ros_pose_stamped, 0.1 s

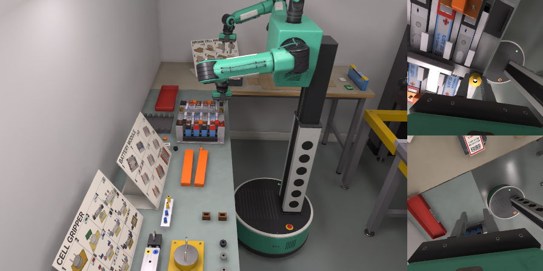R 354 -505 350, -1 0 -100, -98 21 1, 37. L 389 -66 137, -1 0 -100, -98 -19 1, 25. Base. Camera 446 1632 1056, 2 -84 -55, -100 -4 1
right_pose: {position: {x: 0.3539, y: -0.5053, z: 0.3498}, orientation: {x: 0.628, y: -0.778, z: 0.000, w: 0.004}}
right_gripper: {position: 0.0368}
left_pose: {position: {x: 0.3888, y: -0.0659, z: 0.1372}, orientation: {x: 0.771, y: -0.637, z: -0.003, w: 0.001}}
left_gripper: {position: 0.0253}
base: {forward: 0.0000, left: 0.0000, turn_left: 0.000}

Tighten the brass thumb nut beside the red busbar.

right_pose: {position: {x: 0.3537, y: -0.5053, z: 0.3498}, orientation: {x: 0.628, y: -0.778, z: 0.000, w: 0.005}}
left_pose: {position: {x: 0.3882, y: -0.0654, z: 0.1373}, orientation: {x: 0.840, y: -0.543, z: -0.002, w: 0.002}}
left_gripper: {position: 0.0357}
base: {forward: 0.0000, left: 0.0001, turn_left: 0.000}
